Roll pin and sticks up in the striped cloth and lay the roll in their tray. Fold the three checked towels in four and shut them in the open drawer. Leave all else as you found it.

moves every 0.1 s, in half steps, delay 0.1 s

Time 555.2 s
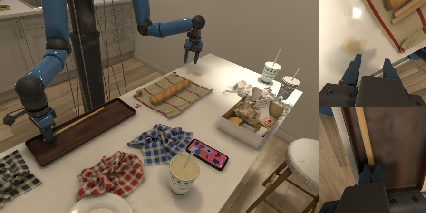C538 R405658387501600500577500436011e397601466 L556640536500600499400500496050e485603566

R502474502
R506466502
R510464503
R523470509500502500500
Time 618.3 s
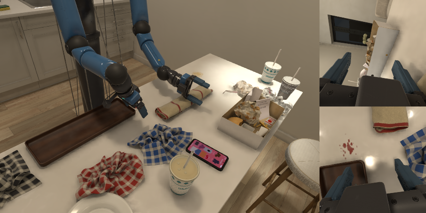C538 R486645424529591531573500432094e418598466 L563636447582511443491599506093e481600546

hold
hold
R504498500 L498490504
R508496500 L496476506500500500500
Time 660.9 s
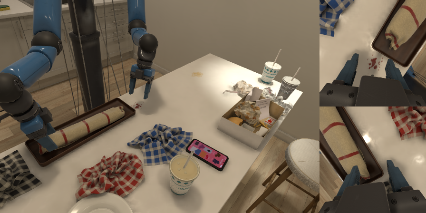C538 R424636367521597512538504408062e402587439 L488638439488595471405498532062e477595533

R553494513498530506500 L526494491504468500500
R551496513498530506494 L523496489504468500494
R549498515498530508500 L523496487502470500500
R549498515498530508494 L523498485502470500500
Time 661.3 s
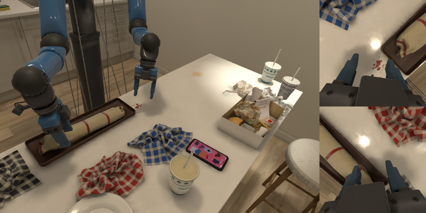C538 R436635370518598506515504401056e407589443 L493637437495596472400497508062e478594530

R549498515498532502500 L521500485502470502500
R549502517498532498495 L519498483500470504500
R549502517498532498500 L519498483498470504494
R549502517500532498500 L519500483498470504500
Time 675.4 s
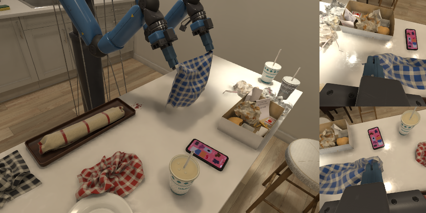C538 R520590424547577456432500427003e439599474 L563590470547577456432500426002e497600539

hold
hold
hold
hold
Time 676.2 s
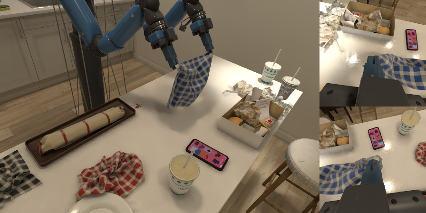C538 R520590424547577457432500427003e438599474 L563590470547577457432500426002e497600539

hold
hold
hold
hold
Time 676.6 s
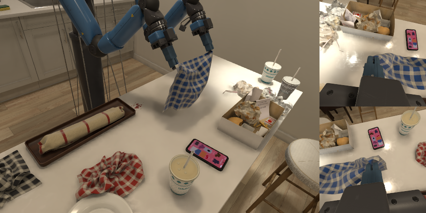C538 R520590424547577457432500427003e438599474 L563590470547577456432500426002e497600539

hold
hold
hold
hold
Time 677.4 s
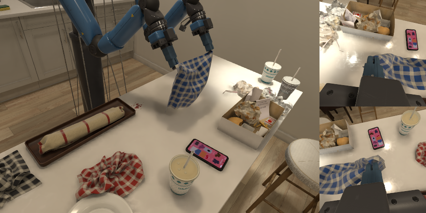C538 R520590424547577457432500427003e438599474 L563590470547577456432500426002e497600539

hold
hold
hold
hold
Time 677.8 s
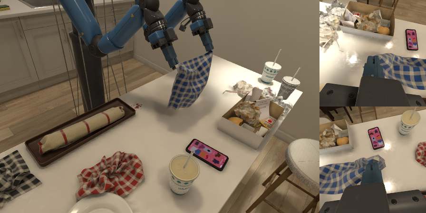C538 R520590424547577457432500427003e438599474 L563590470547577457432500426002e497600539

hold
hold
hold
hold
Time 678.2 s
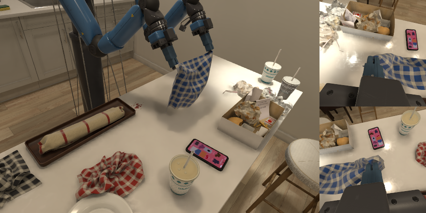C538 R520590424547577457432500427003e438599474 L563590470547577457432500426002e497600539

hold
hold
hold
hold
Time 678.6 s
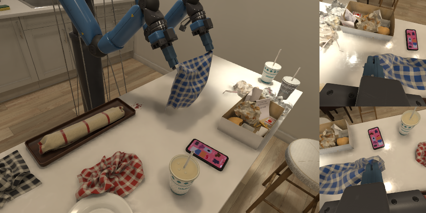C538 R520590424547577457432500427003e438599474 L563590470547577457432500426002e497600539

hold
hold
hold
hold
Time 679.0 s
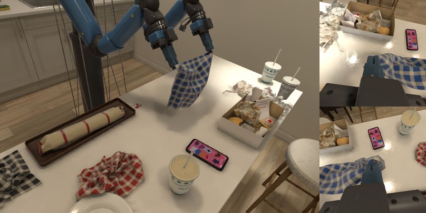C538 R520590424547577457432500427003e438599474 L563590470547577457432500426002e497600539

hold
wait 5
R504492502 L506490504498500500500
R508482504498502498500 L512480507498500498500
R512472505 L521470513498500496500
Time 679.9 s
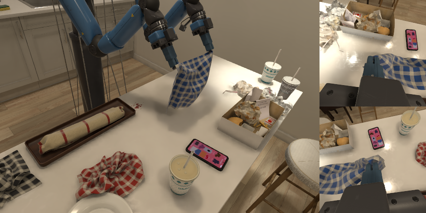C538 R521588424547576456432500427003e440598474 L563589470547576456432499426002e498600539

R516464507496500496500 L527464517498500496500
R518458507 L529460518496500498500
R518460507498500496500 L531458518496500498500
R518460507498500496500 L529460516498500496500
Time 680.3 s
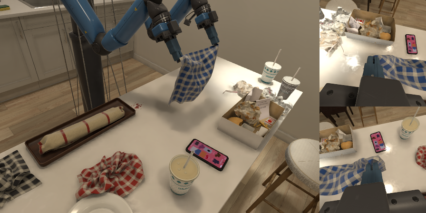C538 R524582425549575454432500427003e444595473 L569582473549574454432499426002e502598538

R516462507496500496500 L527460517498500496500
R514468505 L521468513498500496500
R510476505498500498500 L517476509
L508488506
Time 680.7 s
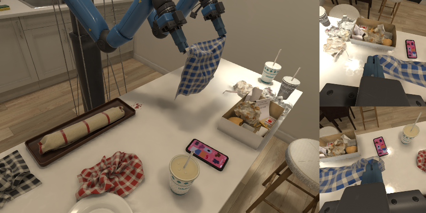C538 R528573426551572453432500427003e449591473 L575573477551572453432500427002e509594537

R500496500
hold
hold
hold
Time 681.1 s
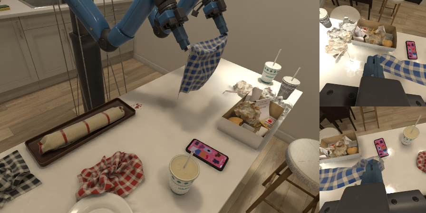C538 R528572427551572453432500427003e450591473 L576573477551572453432500426002e509594537

hold
hold
hold
hold
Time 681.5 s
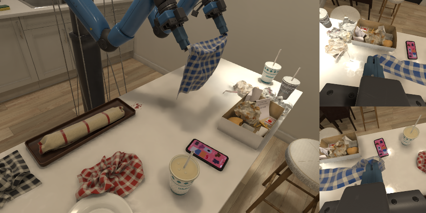C538 R528572427551572453432500427003e450591473 L576573477551572453432500426002e509594537

hold
hold
hold
hold
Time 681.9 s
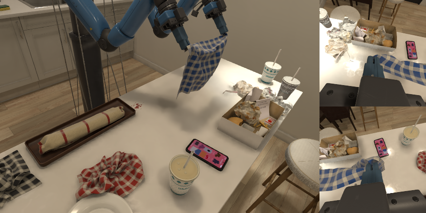C538 R528572427551572453432500427003e450591473 L576573477551572453432500426002e509594537

hold
hold
hold
hold
R513498487 L515496487
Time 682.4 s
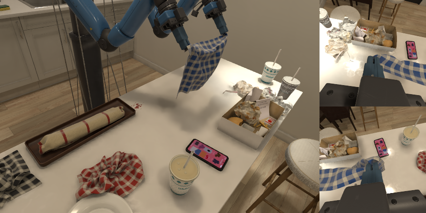C538 R528572427551572453432500427003e450591473 L576573477551572453432500426002e509594537

R529498472 L531496474
R536498462 L540498466
R536500460 L540498466
R525504475 L527504479
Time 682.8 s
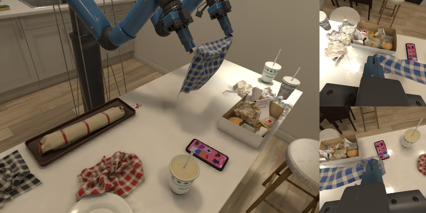C538 R534572420551572453432500427003e453586469 L582572472551572453432500426002e513589533

R508512492500500500500 L510514493
R490530509502500502500 L492530508500500502500
R479546519 L479544519
R473546525502500502500 L471546526502500502500
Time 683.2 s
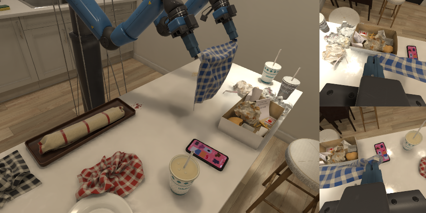C538 R536576418550573453432500427003e452587469 L585576470550573453432499426002e512590534

R469540528 L469542528504500504500
R468536530502500504500 L467538528
R468538530504500504500 L468536530502500504500
R468536530504500504500 L468536530502500504500
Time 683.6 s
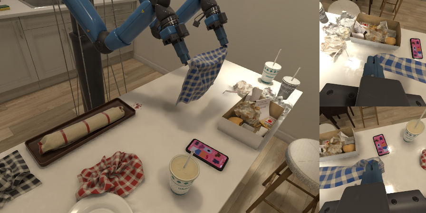C538 R529587425548575455432500427003e443596475 L577587477549575455432499426002e504599542

R468538530 L468538530504500504500
R470538530502500504500 L468538530
R470538530504500504500 L469538528502500502500
R469538528 L469538528504500504500
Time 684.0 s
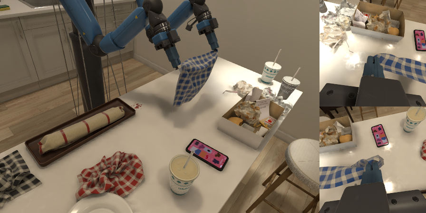C538 R522595432547577456432500427003e436601479 L570595483547577456432499426002e496604548

R469538528502500504500 L469538528
R469538528502500504500 L469540528502500504500
R469540528504500504500 L469540528502500504500
R469538528 L469538528504500504500
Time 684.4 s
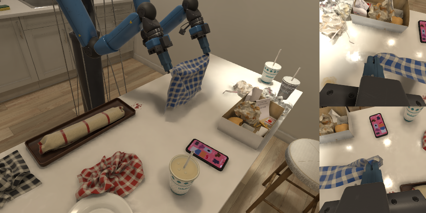C538 R515604438545579458432500427003e427606483 L563604489545579458432499426002e489608555

R469538528502500502500 L469538528
R471538528502500504500 L469540528502500504500
R471540528504500504500 L469538528504500504500
R469540528504500504500 L471538528
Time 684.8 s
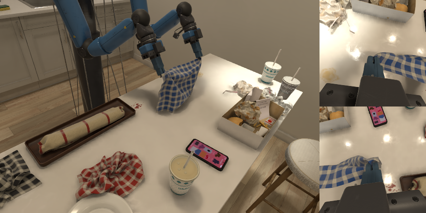C538 R509612444543581460432500427003e418609487 L557612496543581460432499426002e480611562

R469540528504500504500 L471540526504500504500
R469538528504500504500 L469540528504500506500
R469538528504500504500 L467538528504500504500
R470538530504500504500 L469538528504500504500
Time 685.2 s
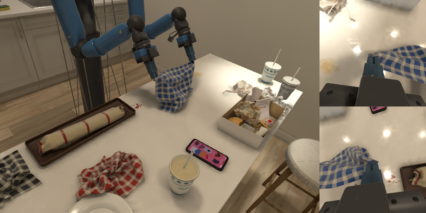C538 R502621450541583462432500427003e409611490 L550621501541583462432499426002e472612569

R470538530504500506500 L470538530504500506500
R469540528504500506500 L470538530504500506500
R469540528504500506500 L469540528504500504500
R470540530504500506500 L469540528504500504500
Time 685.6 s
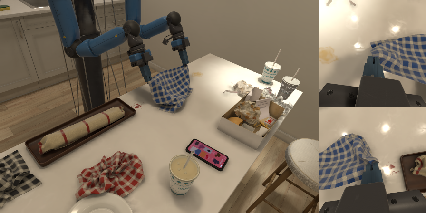C538 R495630456537586465432500427003e401612492 L543630508537586465432499426002e464613576

R469540528506500504500 L469540528504500506500
R471540526506500504500 L469540528504500506500
R473542525504500506500 L471542526504500506500
R473544525504500506500 L473544525506500506500
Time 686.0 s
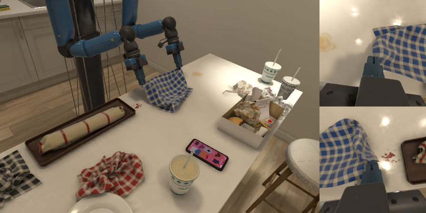C538 R489639463534588468432500427003e393613494 L537639514534588468432499426002e457612581

R473546525506500506500 L475546523506500506500
R475548525508500508500 L473548523506500508500
R475548523508500508500 L475548523506500508500
R475542521506500508500 L477542521506500508500
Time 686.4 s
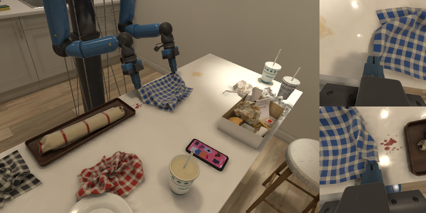C538 R484648467530591472432500427003e389613495 L531648518530591471432499426002e453611585

R479534519506500508500 L477534519506500508500
R485524515506500506500 L483524515506502506500
R489514511 L489516511
R494506506 L494508506502500502500
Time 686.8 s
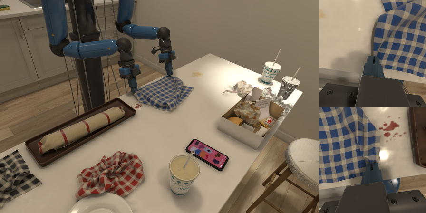C538 R479656472526594476432500427003e386612495 L527656522525594476432499427002e450610587

R498502502
hold
hold
R500498500500500500522 L500498500500500500523
hold
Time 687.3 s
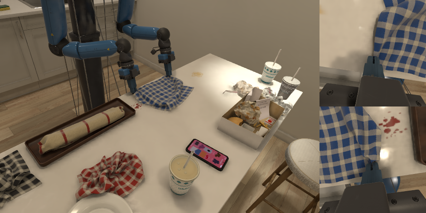C538 R478657472525594477432500427003e385612495 L526657523524594476432499427002e450610587

L500500500
hold
hold
hold
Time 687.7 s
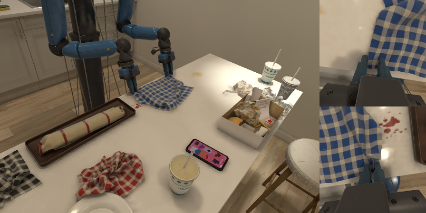C538 R478657472525594477432500427024e385612495 L526657523524594476432499427025e450610587

hold
hold
R498486498500500500505 L502486502500500500505
R496472496500500502515 L504470504500500500515
R498462492500496502500 L504462504502504500500
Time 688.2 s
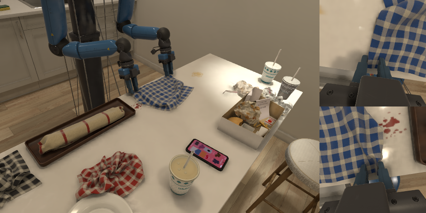C538 R478655472525594477432500427025e385612495 L527655524525594476432499427025e450610586

R497460490498490502500 L506460504502510498500
R499464490496482506500 L510464501506518498500
R503470488496474508500 L512470497508526498500
R511476485497470510500 L516474491510530497500
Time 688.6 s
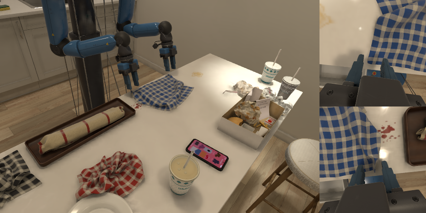C538 R478647470524594478440497420040e388613495 L528646524523594477425502434040e453611584

R515478481497468510500 L519476487510530495500
R517478479497468510500 L523480485510530495500
R519480477494470508500 L523482485510532497500
R519484477494470508500 L525482483510532497500
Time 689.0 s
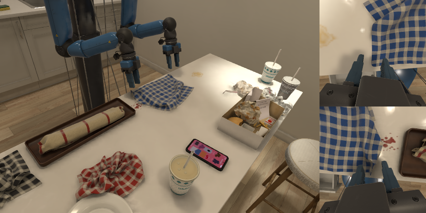C538 R481642466523596481461491408040e395613494 L533642521521595478412509454040e461612578

R519486477497470510500 L527484481510530495500
R521486475497470510500 L527486479510530495500
R523488475494470508500 L527488481510530497500
R521490475494470508500 L525490483510530497500
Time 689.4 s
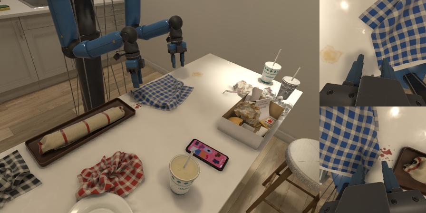C538 R485639460520596483484486402040e404612491 L538638517518596481404514477040e470613571

R519490477497470510520 L525492483508530496520
R517492479498470506500 L523492483506532498500
R517494479500468502500 L521492485502532500500
R517494479502468502500 L521494487500532502500
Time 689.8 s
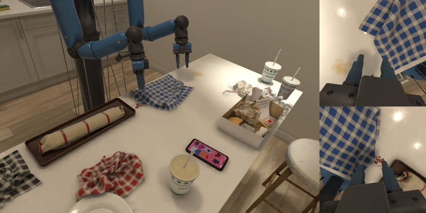C538 R490637455519597485509484402040e410611488 L544637513516597482401516502051e477612566

R517494481502468500500 L521494487500532502500
R517494481502468500500 L523494485502530502500
R517494479502470502500 L523496485502530502500
R517496479502470502500 L523496485500532502500
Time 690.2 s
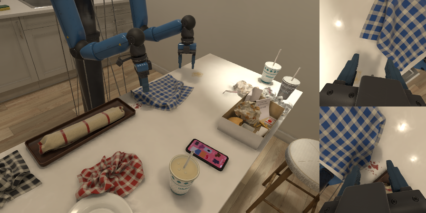C538 R494636451521598492533485407060e415610484 L549636510509598480404514525060e484610562

R517496479502468500500 L523496487500532502500
R517496481502468500500 L523496487500532502500
R515496481502468502500 L521496487500532504500
R515496479502468502500 L521496487502532502500
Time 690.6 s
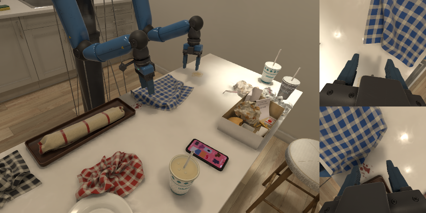C538 R497635446521598499555487417060e420608480 L554635507502598479413512548060e491608558

R515498479502470500500 L523498487500530502500
R513500483502476500500 L519498489500524502500
R509500487502482500500 L514498493500518500500
R504498494 L506498498500510500500
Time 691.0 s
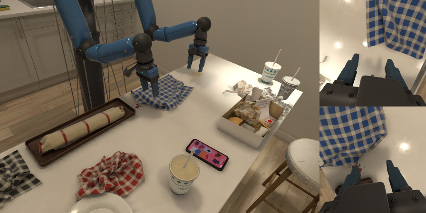C538 R501635442520598505571489430060e424606476 L559635504496598479425511565060e497605555

R500498500500498500500
hold
hold
R502500500500506502495 L498504496502498500495
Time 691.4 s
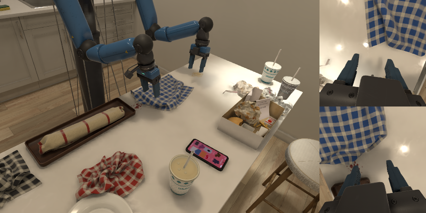C538 R501635442520598506573489432060e425606476 L559635504495598480427511568060e498605555

R506502498500514504500 L498510492504494500500
R508506496500522504500 L497516488506492500500
R510510495502530506500 L495520486506490500500
R510510495502532506495 L495520486506490500495
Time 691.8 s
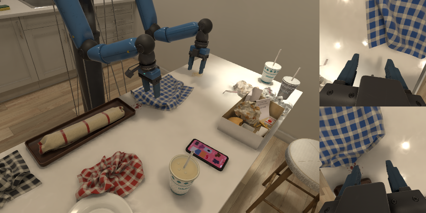C538 R502636441517598504563492423055e427605476 L559637502496598483424508564055e497605553

R508510496500532506500 L495520488506490500495
R508512498500532506495 L495518486506490500495
R508514498502530506500 L495518486508490498495
R506516498502530506495 L495518488508490500495
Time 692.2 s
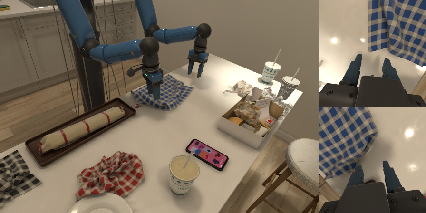C538 R504639440513599501543495410045e429604475 L558642499498599487419506559045e497605551

R506516498500532506500 L495518490506488500495
R506516498500532506495 L495516490506488500495
R504516500502532506500 L498516492508490500495
R502518500502532506497 L498514494508490500495
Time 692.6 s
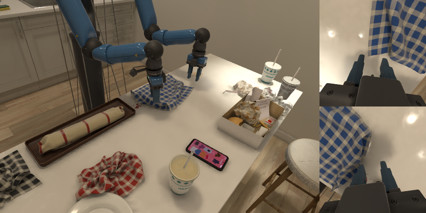C538 R506642440509600500520498402035e431603475 L557646497499600493414503552035e497604549

R502520500502532508500 L498514496506490500500
R502520502500530508500 L498514498506490500500
R502518502500530506500 L498514498506490500500
R502520500502530506500 L500514500504494500500
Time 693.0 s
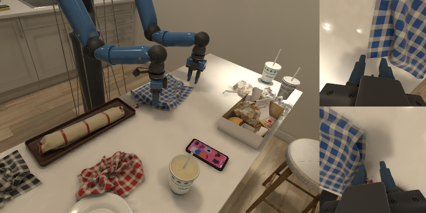C538 R506647440503600499496500400032e434601475 L556649496499600498411500545032e497604548

R500522500502526504500 L500512500
R500526502500514502500 L500512500
R500530502 L498512500
R500530502 L498512502
